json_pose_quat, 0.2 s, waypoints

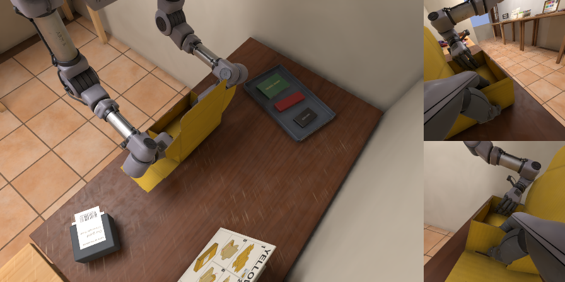R 263 -123 821, -34 23 -91, 4 97 22, 0, tips 15 41 124, 21 54 125, 5 57 127, -12 56 121, -29 51 110. L 238 117 829, -37 1 -93, 1 100 0, 14, tips 17 -44 123, 23 -73 125, 5 -74 125, -13 -73 121, -34 -73 109. Base. Camera 729 -385 1769, -31 38 -87, 72 69 5
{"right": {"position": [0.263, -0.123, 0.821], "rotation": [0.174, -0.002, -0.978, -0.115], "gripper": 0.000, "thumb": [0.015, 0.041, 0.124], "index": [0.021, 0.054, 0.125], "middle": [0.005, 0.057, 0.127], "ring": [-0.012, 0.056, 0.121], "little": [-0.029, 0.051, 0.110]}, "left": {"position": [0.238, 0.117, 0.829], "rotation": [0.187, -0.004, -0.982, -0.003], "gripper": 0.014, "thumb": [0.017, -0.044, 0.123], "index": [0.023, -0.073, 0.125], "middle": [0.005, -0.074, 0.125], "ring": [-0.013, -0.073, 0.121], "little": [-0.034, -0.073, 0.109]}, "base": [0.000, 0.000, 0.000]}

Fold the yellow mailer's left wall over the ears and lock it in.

{"right": {"position": [0.259, -0.123, 0.815], "rotation": [0.178, -0.005, -0.977, -0.115], "thumb": [0.017, 0.051, 0.121], "index": [0.020, 0.048, 0.123], "middle": [0.005, 0.051, 0.124], "ring": [-0.012, 0.054, 0.120], "little": [-0.029, 0.050, 0.110]}, "left": {"position": [0.238, 0.115, 0.833], "rotation": [0.197, 0.001, -0.980, 0.007], "gripper": 0.000, "thumb": [0.020, -0.073, 0.107], "index": [0.022, -0.059, 0.122], "middle": [0.005, -0.068, 0.123], "ring": [-0.013, -0.070, 0.121]}}
